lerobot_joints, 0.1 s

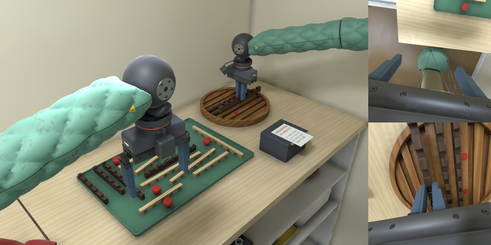R joints 110 45 -125 75 -70 74 -75, 927 -454 81, 0 1 -100, 99 12 0, 11. L joints 113 55 -86 134 -65 97 -99, 507 180 298, 0 0 -100, 0 -100 0, 110. Torso joints 609. Camera 32 442 769, 69 -48 -54, -59 -81 -4
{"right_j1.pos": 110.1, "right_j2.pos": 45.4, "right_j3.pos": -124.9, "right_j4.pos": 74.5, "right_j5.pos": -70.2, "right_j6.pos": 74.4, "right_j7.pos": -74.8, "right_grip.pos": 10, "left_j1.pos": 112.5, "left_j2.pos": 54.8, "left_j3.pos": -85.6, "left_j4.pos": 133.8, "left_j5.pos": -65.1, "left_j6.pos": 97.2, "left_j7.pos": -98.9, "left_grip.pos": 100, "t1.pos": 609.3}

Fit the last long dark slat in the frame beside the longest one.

{"right_j1.pos": 108.5, "right_j2.pos": 45.0, "right_j3.pos": -124.6, "right_j4.pos": 71.9, "right_j5.pos": -70.5, "right_j6.pos": 73.8, "right_j7.pos": -76.6, "right_grip.pos": 0, "left_j1.pos": 112.6, "left_j2.pos": 54.8, "left_j3.pos": -85.6, "left_j4.pos": 133.8, "left_j5.pos": -65.1, "left_j6.pos": 97.2, "left_j7.pos": -98.9, "left_grip.pos": 100, "t1.pos": 609.4}
